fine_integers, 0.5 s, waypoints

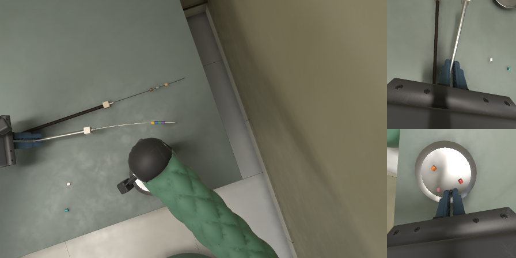R 657 246 783, -2 2 -100, 35 94 1, 7. L 632 546 823, 20 -45 -87, -91 -41 0, 7. Camera 688 167 1677, 8 1 -100, 25 -97 1
65719,24591,78279,-5550,-30656,-229,723,63234,54594,82306,23529,-15115,6139,700

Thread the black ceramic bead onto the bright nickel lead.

64805,24616,84906,-8045,-26418,-4136,680,63214,54586,82363,23524,-15111,6152,0
